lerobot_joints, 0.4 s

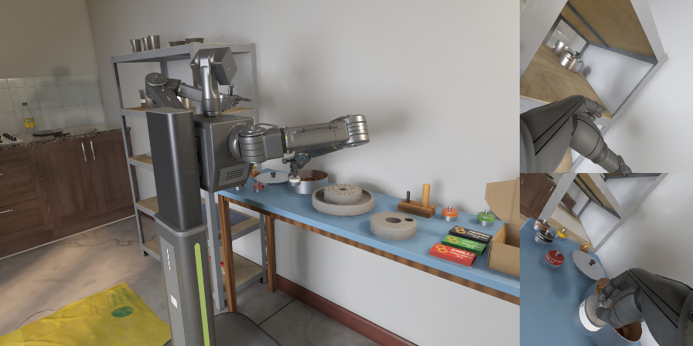R joints 98 37 -116 121 28 -28 69, 466 23 110, 17 26 -95, 52 79 31, 6, tips 13 30 104, 20 50 105, 5 49 105, -8 35 48, -18 34 44. L joints 14 124 -3 142 -149 76 10, 475 384 422, 99 -4 -15, -5 -100 -6, 81, tips 13 10 103, 18 -89 104, 3 -89 105, -11 -90 102, -24 -88 86. Torso joints 677. Base. Camera -561 -1046 556, 59 76 -28, 78 -63 -5
{"right_j1.pos": 97.7, "right_j2.pos": 36.6, "right_j3.pos": -115.9, "right_j4.pos": 121.4, "right_j5.pos": 28.4, "right_j6.pos": -28.1, "right_j7.pos": 68.6, "right_grip.pos": 7, "right_thumb_x.pos": 13.1, "right_thumb_y.pos": 30.5, "right_thumb_z.pos": 103.9, "right_index_x.pos": 20.0, "right_index_y.pos": 49.7, "right_index_z.pos": 104.8, "right_middle_x.pos": 5.5, "right_middle_y.pos": 48.5, "right_middle_z.pos": 105.2, "right_ring_x.pos": -8.2, "right_ring_y.pos": 34.5, "right_ring_z.pos": 48.5, "right_little_x.pos": -18.0, "right_little_y.pos": 34.0, "right_little_z.pos": 43.6, "left_j1.pos": 14.1, "left_j2.pos": 124.4, "left_j3.pos": -3.3, "left_j4.pos": 142.3, "left_j5.pos": -148.9, "left_j6.pos": 75.7, "left_j7.pos": 9.9, "left_grip.pos": 100, "left_thumb_x.pos": 12.6, "left_thumb_y.pos": 10.3, "left_thumb_z.pos": 103.3, "left_index_x.pos": 17.8, "left_index_y.pos": -89.0, "left_index_z.pos": 104.3, "left_middle_x.pos": 3.3, "left_middle_y.pos": -89.5, "left_middle_z.pos": 105.3, "left_ring_x.pos": -10.6, "left_ring_y.pos": -90.1, "left_ring_z.pos": 102.1, "left_little_x.pos": -23.6, "left_little_y.pos": -87.9, "left_little_z.pos": 85.7, "t1.pos": 676.9, "forward.pos": 0.0, "left.pos": 0.0, "turn_left.pos": 0.0}

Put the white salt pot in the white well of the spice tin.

{"right_j1.pos": 101.8, "right_j2.pos": 21.3, "right_j3.pos": -114.2, "right_j4.pos": 104.1, "right_j5.pos": 38.5, "right_j6.pos": -27.8, "right_j7.pos": 70.5, "right_grip.pos": 0, "right_thumb_x.pos": 13.4, "right_thumb_y.pos": 38.4, "right_thumb_z.pos": 101.1, "right_index_x.pos": 19.2, "right_index_y.pos": 45.6, "right_index_z.pos": 103.7, "right_middle_x.pos": 5.2, "right_middle_y.pos": 44.7, "right_middle_z.pos": 103.4, "right_ring_x.pos": -8.3, "right_ring_y.pos": 34.7, "right_ring_z.pos": 48.2, "right_little_x.pos": -17.9, "right_little_y.pos": 34.6, "right_little_z.pos": 42.9, "left_j1.pos": 14.3, "left_j2.pos": 124.4, "left_j3.pos": -3.4, "left_j4.pos": 142.3, "left_j5.pos": -148.8, "left_j6.pos": 75.6, "left_j7.pos": 9.8, "left_grip.pos": 100, "left_thumb_x.pos": 12.6, "left_thumb_y.pos": 10.3, "left_thumb_z.pos": 103.3, "left_index_x.pos": 17.8, "left_index_y.pos": -89.0, "left_index_z.pos": 104.3, "left_middle_x.pos": 3.3, "left_middle_y.pos": -89.5, "left_middle_z.pos": 105.3, "left_ring_x.pos": -10.6, "left_ring_y.pos": -90.1, "left_ring_z.pos": 102.1, "left_little_x.pos": -23.6, "left_little_y.pos": -87.9, "left_little_z.pos": 85.7, "t1.pos": 676.1, "forward.pos": 0.0, "left.pos": 0.0, "turn_left.pos": 0.0}
